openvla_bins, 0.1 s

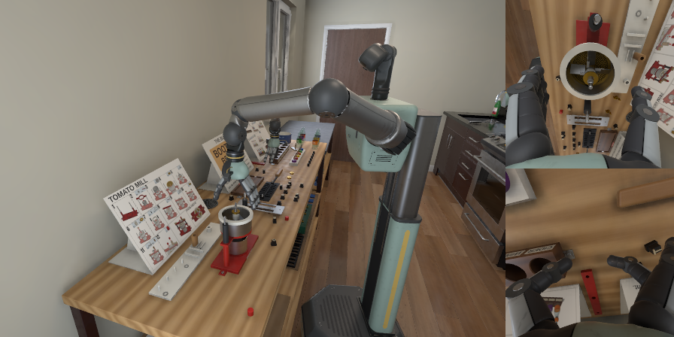R 143 -66 1877, -1 93 36, -43 32 -84, 49, tips 0 -34 132, 23 103 129, 0 32 132, -23 102 129. L -60 108 971, -1 94 34, -95 -12 30, 126, tips 0 76 145, 23 -74 147, 0 -74 147, -23 -74 147. Base. Camera 676, 1 -93 -36

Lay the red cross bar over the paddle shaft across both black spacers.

115 127 137 130 123 126 83 128 129 128 128 128 128 128 126 128 128 128 128 128 128 128 128 128 128 255 128 128 128 128 128 128 128 128 128 128 128 128 128 128 128
